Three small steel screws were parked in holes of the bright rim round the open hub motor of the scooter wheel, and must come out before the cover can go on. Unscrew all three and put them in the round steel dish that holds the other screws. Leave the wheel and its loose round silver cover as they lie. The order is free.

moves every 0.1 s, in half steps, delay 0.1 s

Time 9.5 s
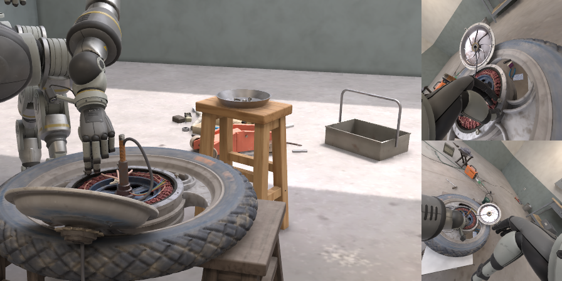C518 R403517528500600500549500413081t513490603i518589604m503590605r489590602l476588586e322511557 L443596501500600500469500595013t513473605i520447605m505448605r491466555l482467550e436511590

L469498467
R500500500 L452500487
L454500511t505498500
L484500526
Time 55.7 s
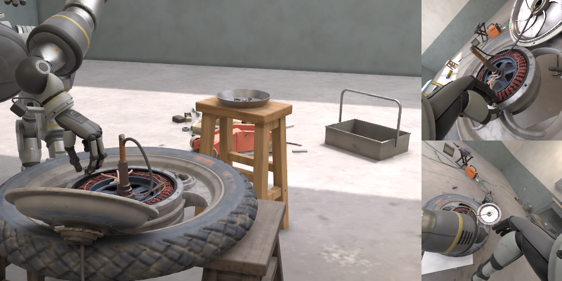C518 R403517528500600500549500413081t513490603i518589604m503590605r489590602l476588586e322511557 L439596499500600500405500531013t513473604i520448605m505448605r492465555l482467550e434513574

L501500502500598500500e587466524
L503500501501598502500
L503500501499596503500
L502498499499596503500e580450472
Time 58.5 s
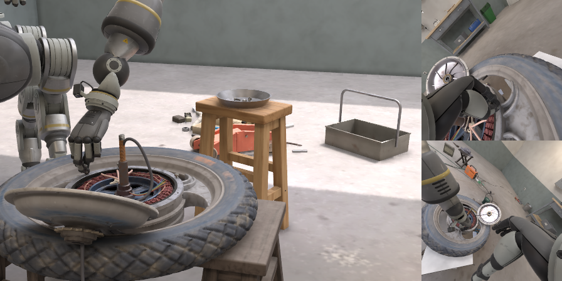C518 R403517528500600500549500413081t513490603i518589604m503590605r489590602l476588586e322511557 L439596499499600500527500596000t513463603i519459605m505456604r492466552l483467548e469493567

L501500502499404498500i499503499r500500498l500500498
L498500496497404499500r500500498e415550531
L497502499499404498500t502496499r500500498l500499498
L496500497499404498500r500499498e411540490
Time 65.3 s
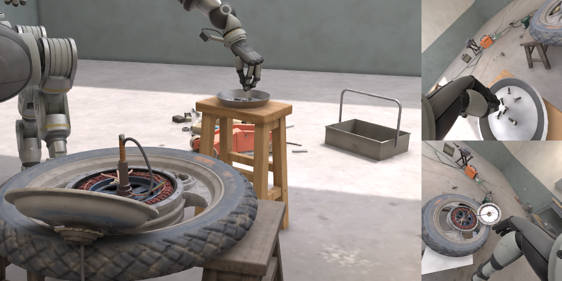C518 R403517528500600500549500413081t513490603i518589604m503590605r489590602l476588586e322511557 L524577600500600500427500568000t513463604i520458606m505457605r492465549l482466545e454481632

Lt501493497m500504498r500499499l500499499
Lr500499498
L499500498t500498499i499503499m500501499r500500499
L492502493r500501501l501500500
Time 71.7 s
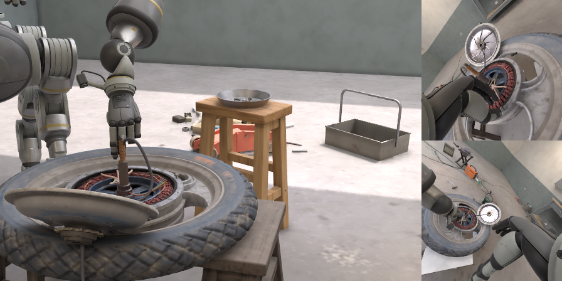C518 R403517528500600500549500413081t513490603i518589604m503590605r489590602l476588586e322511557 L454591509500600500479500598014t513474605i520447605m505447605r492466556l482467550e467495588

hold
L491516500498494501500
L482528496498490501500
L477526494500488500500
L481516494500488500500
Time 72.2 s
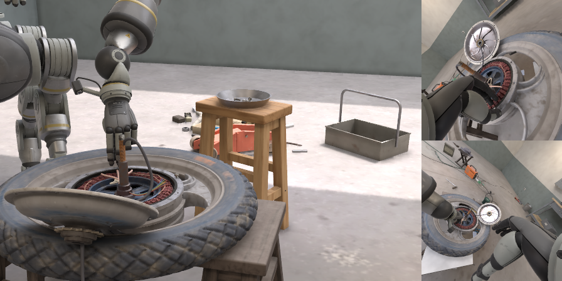C518 R403517528500600500549500413081t513490603i518589604m503590605r489590602l476588586e322511557 L451595508500600500474500597014t513474605i520447605m505447605r492466556l482467550e463498588

L486508507500492500500
L497502520
L530500527e517484516
L562498524
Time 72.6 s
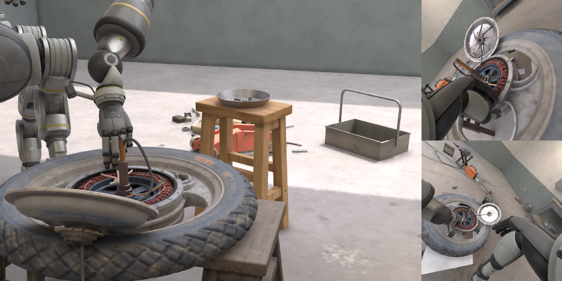C518 R403517528500600500549500413081t513490603i518589604m503590605r489590602l476588586e322511557 L449596510499600499469500595014t513474605i520447605m506447606r492466556l482467550e460500589

L561500500m499504499
L521502471i498504500
L477500460i499502500
L456498476
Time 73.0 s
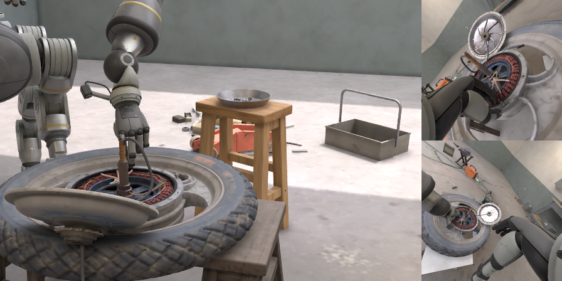C518 R403517528500600500549500413081t513490603i518589604m503590605r489590602l476588586e322510557 L457596508500600500469500595014t513474605i520447606m505448605r492466556l482467550e463498587

L462498497
L478498509t504495499
L522500520
L546500519t500499500e522484507
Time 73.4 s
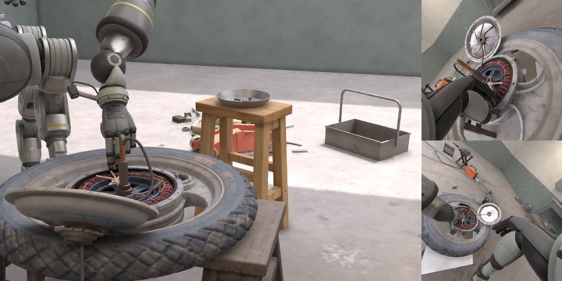C518 R403517528500600500549500413081t513490603i518589604m503590605r489590602l476588586e322510557 L451596508500600500469500595013t513474605i520448605m505448605r492466556l482467550e461500587

L538500503e520488494
L512500485
L478500480
L455500483
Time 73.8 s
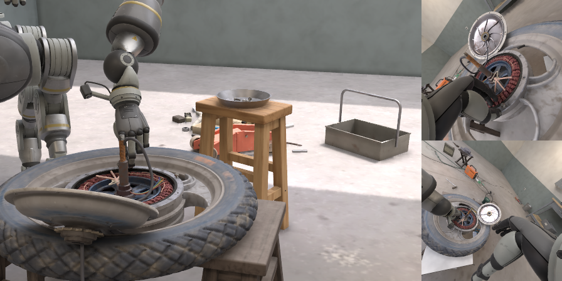C518 R403517528500600500549500413081t513490603i518589604m503590605r489590602l476588586e322511557 L457596508500600500469500595013t513473605i520448605m505448605r492466556l482467550e464498586

L453498504
L472498524t504496499
L520500535t501499499
L559500526
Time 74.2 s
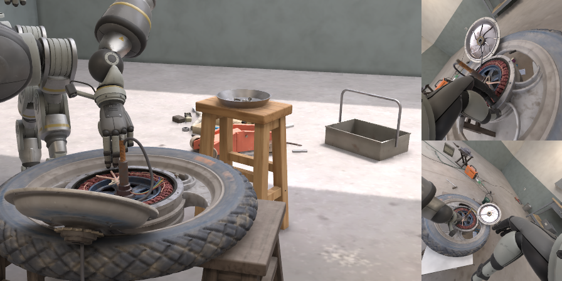C518 R403517528500600500549500413081t513490603i518589604m503590605r489590602l476588586e322511557 L450596510499600500470500595013t513473605i520448605m506447606r492466556l482467550e461500588

L552502500e521484489
L516502471e508498469
L476500463e492510472
L452500482
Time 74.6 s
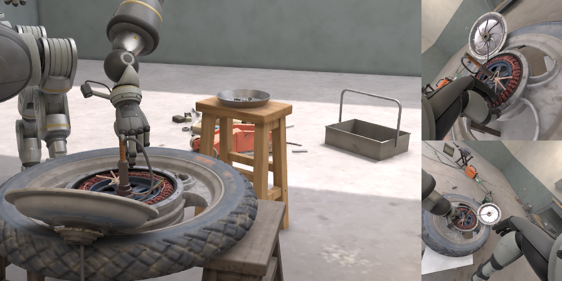C518 R403517528500600500549500413081t513490603i518589604m503590605r489590602l476588586e322510557 L457596508500600500469500595013t513474604i520448605m505448605r492466556l482467550e464498587

L454498503
L474498523t503497500
L522500534t501499500
L560500525
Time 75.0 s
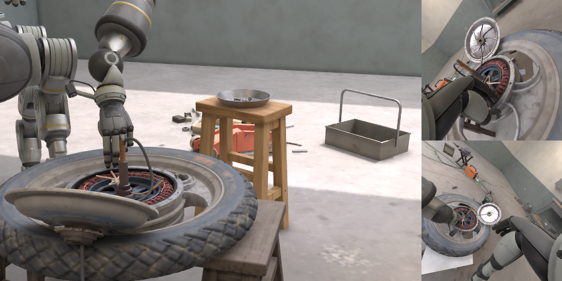C518 R403517528500600500549500413081t513490603i518589604m503590605r489590602l476588586e322511557 L450595510499600500470500595014t513474604i520448605m505448606r492466556l482467550e461500588

L550502501
L515502472
L475500466e493510470
R500500500 L455500478
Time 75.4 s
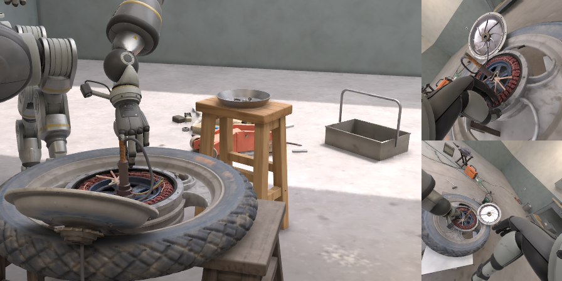C518 R403517528500600500549500413081t513490603i518589604m503590605r489590602l476588586e322511557 L457595507500600500469500595013t513474604i520448605m505448605r492466556l482467550e464498587

L454498503
L473500526t502496500
L522500534t500499500
L559498523
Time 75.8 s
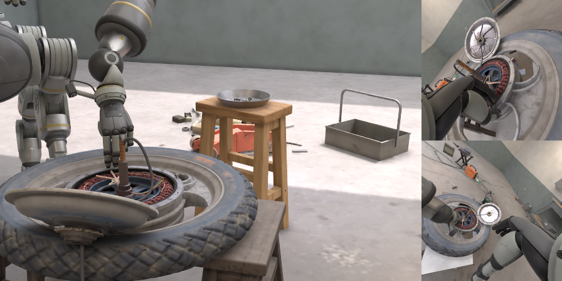C518 R403517528500600500549500413081t513490603i518589604m503590605r489590602l476588586e322511557 L450595510499600500470500595014t513474604i520448605m506447606r492466556l482467550e461500588

L549502499
L515502472
L477500465e494510471
L456500480e487512484
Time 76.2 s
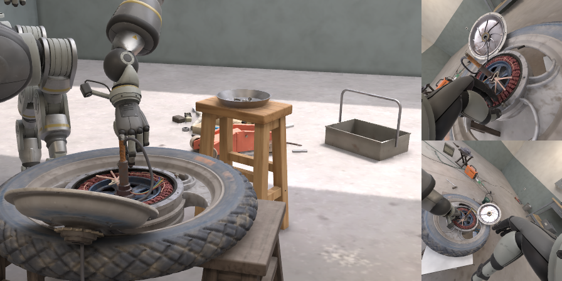C518 R403517528500600500549500413081t513490603i518589604m503590605r489590602l476588586e322511557 L457595508500600500469500595013t513474604i520448605m505448605r492466556l482467550e464498587

L454498503
L472500524t503497500
L522500534
L560500528
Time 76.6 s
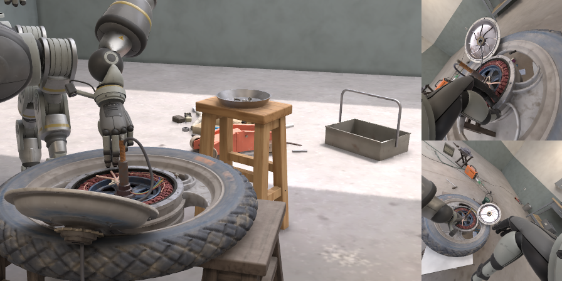C518 R403517528500600500549500413081t513490603i518589604m503590605r489590602l476588586e322511557 L450595510499600500470500595014t513474605i520448605m505448606r492466556l482467550e461499588

L549502520
L518502509
hold
hold
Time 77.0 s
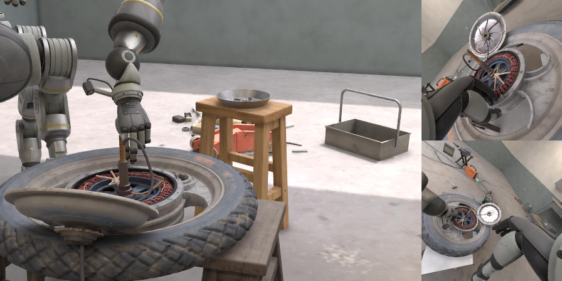C518 R403517528500600500549500413081t513490603i518589604m503590605r489590602l476588586e322511557 L458595513500600500469500595013t513473605i520448605m505448605r492466556l482467550e464497590

L503504492
L502506486
L482504482
L465502485
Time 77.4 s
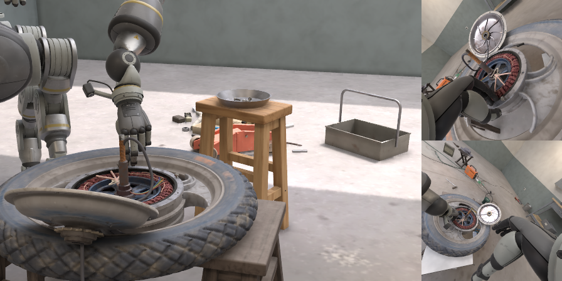C518 R403517528500600500549500413081t513490603i518589604m503590605r489590602l476588586e322511557 L458596511500600500469500595013t513473605i520448605m505448605r492466556l482467550e464497589

L473502492
L491500500e500500496
L496500513
L496500522
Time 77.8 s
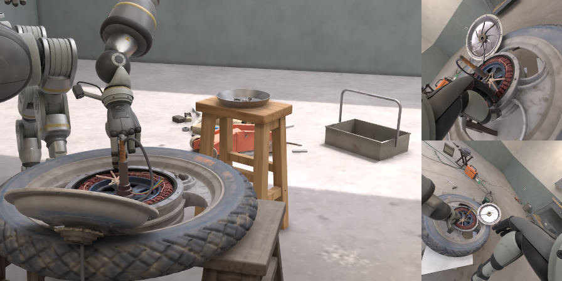C518 R403517528500600500549500413081t513490603i518589604m503590605r489590602l476588586e322510557 L453596510500600500469500595013t513473605i520448605m505448605r492466556l482467550e462499588

L501500520
L511502517
L526502516i499505499m500502499
L542502512
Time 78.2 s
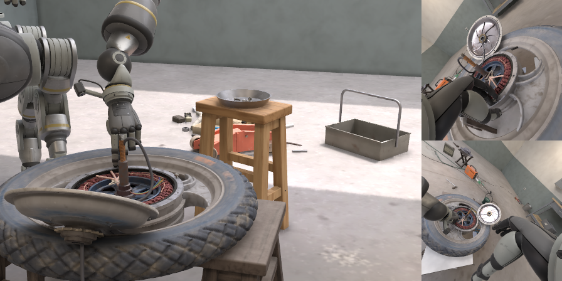C518 R403517528500600500549500413081t513490603i518589604m503590605r489590602l476588586e322510557 L453596513499600499470501595015t513473605i522444606m505448605r492466556l482467550e462498590

L544502488i497507499
L535504468503496494500i495506498
L483506464i498503499
L453498475i500499500m500499500
